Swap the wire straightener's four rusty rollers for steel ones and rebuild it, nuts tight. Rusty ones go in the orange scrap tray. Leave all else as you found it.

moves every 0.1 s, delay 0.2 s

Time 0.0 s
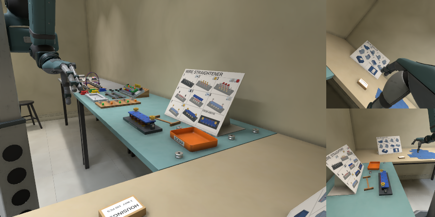C514 R434527401535588467557452433096t515488623i521606624m504606625e417410414

hold
Rm500498500
Ri498500500m500481499
Ri496500500m500456485
Ri495500500m501445462
Rm502459456
Ri498500500
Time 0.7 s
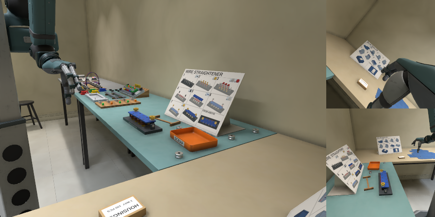C514 R434527401535588467557452433086t515488623i518605624m504573618e417410414

Rm501496487
Rm501499493
Rt500501500i499499500m500500495
R504500503500498501500t500511501i499489501
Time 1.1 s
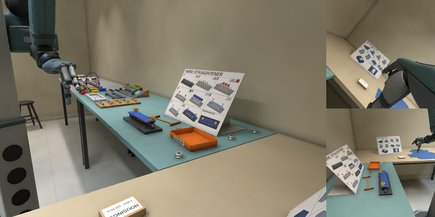C514 R434527401535588467557452433072t515488623i516605624m506544579e417410414

R509500509501496501500t500514501
R517500518502493502500t500515501i500486501
R525500526503489504500t500513500i500487500
R531500533504486506500t500513500i500487500
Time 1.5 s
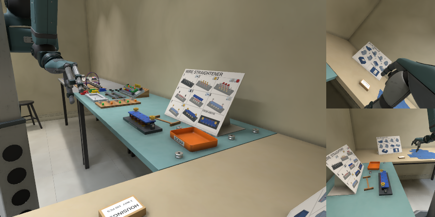C514 R437527404535588469560453435055t515499624i515595625m506544574e418410416

R534500539504485506500t500513500i500489500
R532499544504484506500t500506500i501495500
R530499547504484507500t501520497i502480497m500500497
R527499549504484507500t500502500i500496500m501500500
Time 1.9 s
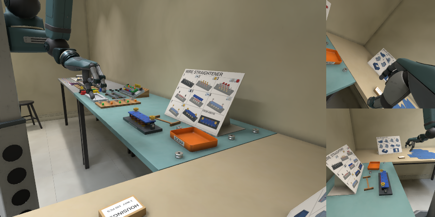C514 R450527418533593481576462447032t515515624i515579625m506544574e424404428

R523499551503484507500t500502500i500496500
R519499553502484507500t499494501i499507501m500500502
R516500554502484507500
R512500555502484507500
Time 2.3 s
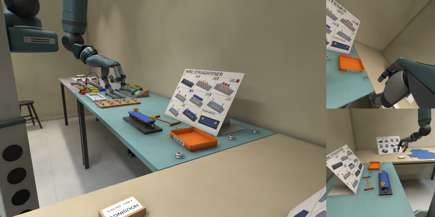C514 R460527439526596492590473465022t515521624i516572625m507544574e428397445

R508499556501484508500t500499500
R503499557501484508500
R499499557501484507500
R496500555500484507500
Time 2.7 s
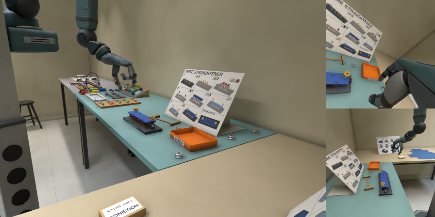C514 R465527461516599498598484487026t515519624i515575625m506544575e428392460

R495500551499485507500
R494500542500488506500
R495500531500492504500
R497500518500495502500
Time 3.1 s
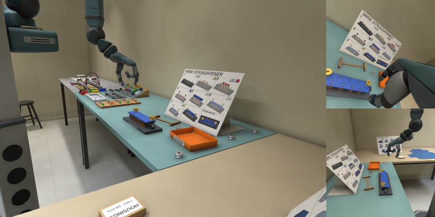C514 R463527483506600500599494509026t515519624i515575625m506544575e426389474

R499500508
hold
hold
hold
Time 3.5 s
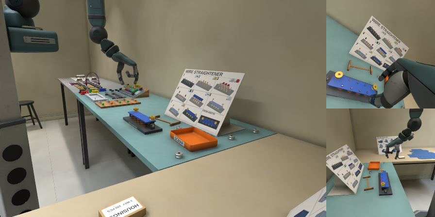C514 R462527489503600500599497515026t515519624i515575625m506544575e424388479

B500500498
B500500492
B500500484
B500500475
B500500467
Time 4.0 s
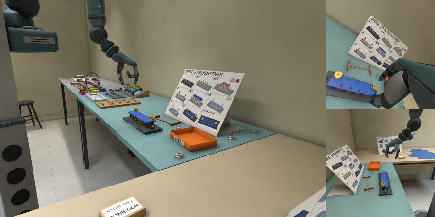C514 R462527488503600500599497515026t515519624i515575625m506544575e424388479

B500500460
B500500453
B500500446
R500500499 B500500440
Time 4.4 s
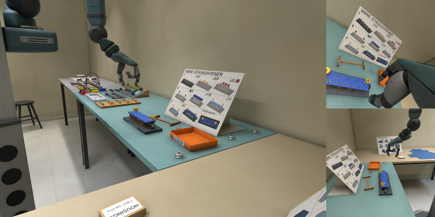C514 R465527477503600500600497504026t515519624i515575625m506544575e426388473

B500500435
B500500430
B500500426
B500500422
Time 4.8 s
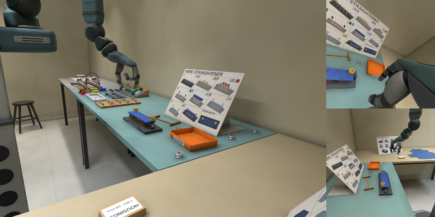C514 R466527456503600499599497485026t515519624i515575625m506544575e427388460

B500500419
B500500416
B500500415
B500500415
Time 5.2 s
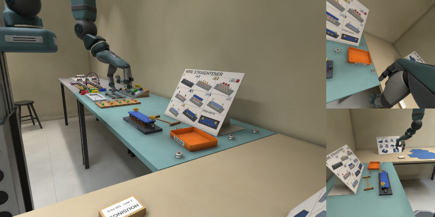C514 R463527430503600499593497463026t515519624i515575625m506544575e426388444

B500500415
B500500416
B500500418
B500500421
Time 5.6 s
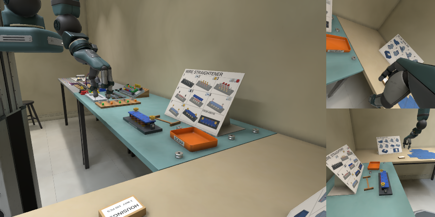C514 R453527404502600498580497441026t515519624i515575625m506544575e420388427

B500500425
B500500429
B500500434
B500500439
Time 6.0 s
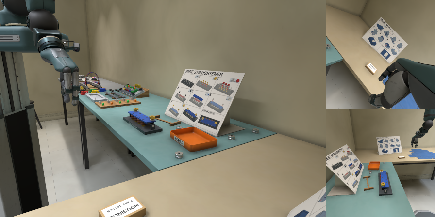C514 R438527383502600498565497424026t515519624i515575625m506544575e411388412

B500500445
B500500451
B500500458
B500500466
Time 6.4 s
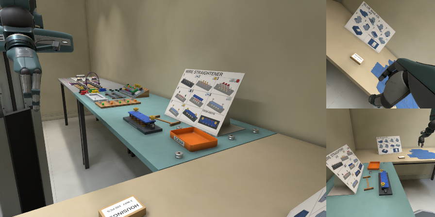C514 R423527370501600497550497414026t515519624i515575625m506544575e401388403

B500500474
B500500482
R501500501 B500500490
B502500495
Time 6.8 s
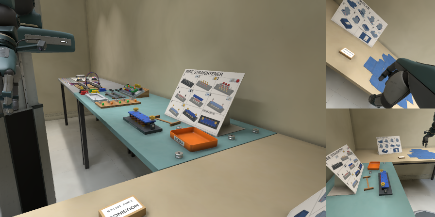C514 R414527364501600497542497409026t515519624i515575625m506544575e395388398

B510500491
B522500481
B535499470
R502501498 B545498460
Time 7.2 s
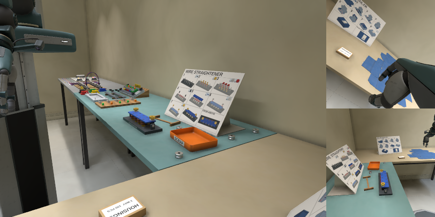C514 R414527362501600497539497408026t515519624i515575625m506544575e395388397

B554498453
B560497449
B564497444
B566497442
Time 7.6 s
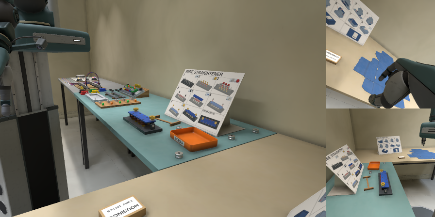C514 R419527350501600497530497405026t515519624i515575625m506544575e404388386

B565497444
B562497446
B556497451
B548498458
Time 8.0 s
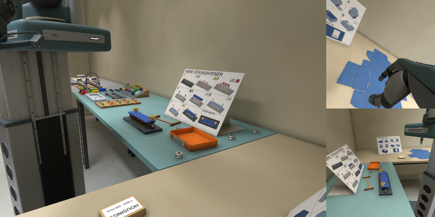C514 R426527326500600497511497401026t515519624i515575625m506544575e417388366

B538498467
B527499478
B514499489
R500499502
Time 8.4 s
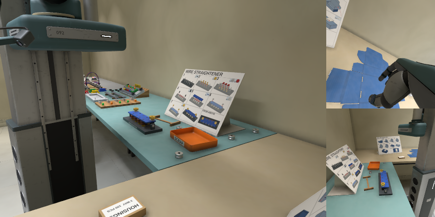C514 R427527310500600497499497400026t515519624i515575625m506544575e423388351

hold
hold
hold
hold
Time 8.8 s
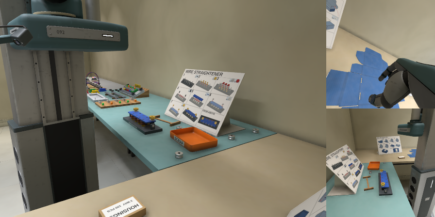C514 R428527309500600497498497400026t515519624i515575625m506544575e425387348

hold
hold
R508500502500498500500 B500500500
R519501503500495500500
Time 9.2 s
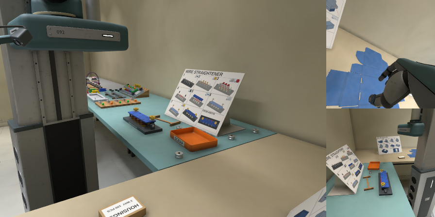C514 R428527309500600497498497400026t515519624i515575625m506544575e425388348

R532502506500491500500
R543502510500487500500
R550502513500485500500
R554503516500484500500
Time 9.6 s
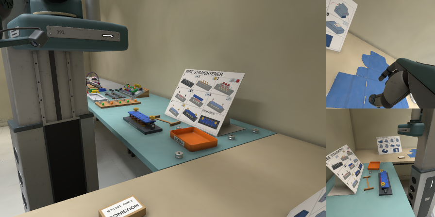C514 R435527310500600497506497400026t515519624i515575625m506544575e429388348

R555503520500484499500
R555503524500483499500
R553503528500483500500
R551503531500483500500
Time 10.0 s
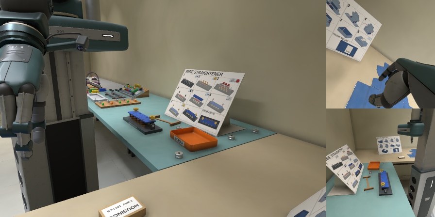C514 R459529317501600497531497405026t515519624i515575625m506544575e443389349

R549503534501483499500
R548503536501484499500
R546503537502485499500
R544503537502486499500
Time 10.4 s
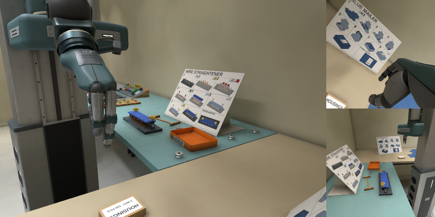C514 R480530330501600497554497416026t515519624i515575625m506544575e457390354

R542502536503487499500
R541502536503488499500
R541502537504488499500
R542502537504489500500
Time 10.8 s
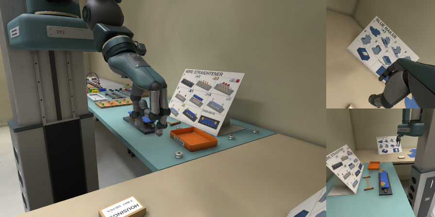C514 R497531344502600501570499428026t515519624i515575625m506544575e470391363

R542503537504490500500
R542503537504490500500
R542503539504490500500
R543502540505491501500
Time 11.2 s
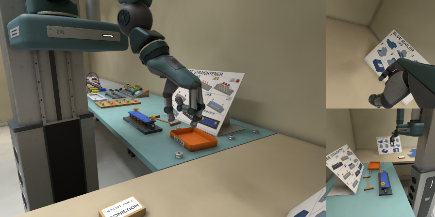C514 R514532359501600507580503440026t515519624i515575625m506544575e479391373

R543502540505492501500
R544502539504493500500
R543503539504494500500
R543503539504494501500
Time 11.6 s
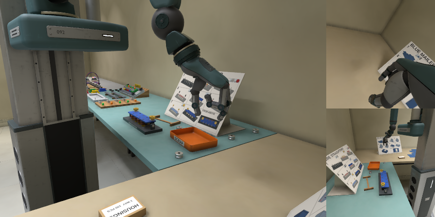C514 R533534375499599513587508452026t515519624i515575625m506544575e487393384

R543502539504495501500
R543502539504496501500
R542502539504497501500
R542502539504497501500
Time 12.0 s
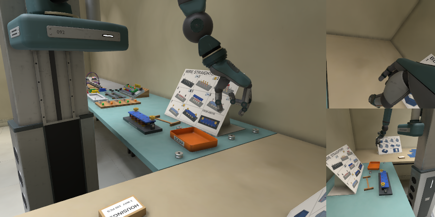C514 R551535391496598518591511460026t515519624i515575625m506544575e493398394

R542503539504498500500
R542503538504499500500
R542502538504500501500
R542502538504500501500
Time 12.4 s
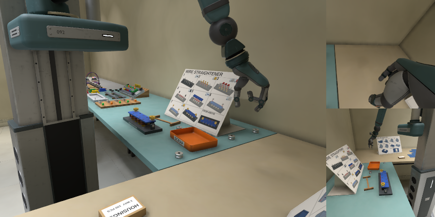C514 R570536407493597524592515464026t515519624i515575625m506544575e499405403

R542503538504500500500
R542503538504501500500
R542502537504501501500
R541502537504502501500
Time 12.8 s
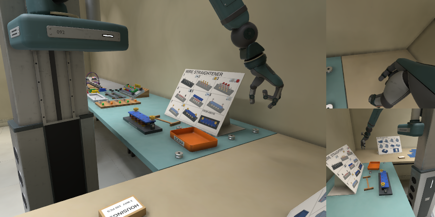C514 R588537423491595529592519465026t515519624i515575625m506544575e505415411

R539503535504502500500
R536502531503502500500
R528501524503502500500
R519501516
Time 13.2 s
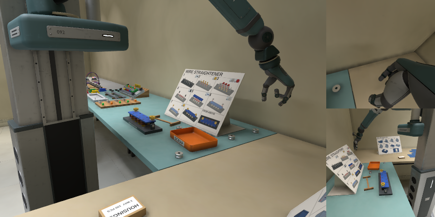C514 R605538438490593534590523464026t515519624i515575625m506544575e509432418

R510500508
hold
hold
hold
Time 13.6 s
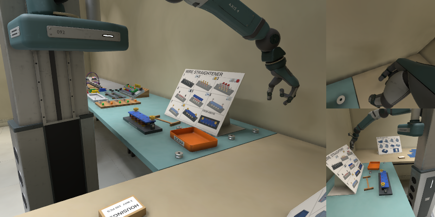C514 R612539444490593536590524463026t515519624i515575625m506544575e510447421

R500501500
R500506500e499506500
R500513500e499513500
R499520500e500519500
